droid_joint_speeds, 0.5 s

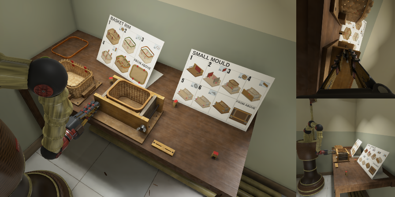R joints 18 59 35 105 -53 -102 59, 565 52 54, 84 55 0, -14 23 96, 19. Torso joints 289. Base. Camera 465 -627 869, 34 57 -75, 89 -45 6

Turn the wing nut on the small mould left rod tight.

[-0.01, 0.04, -0.07, 0.04, 0.01, -0.01, 0.80, 1.00, 0.000, 0.000, 0.000, 0.000]
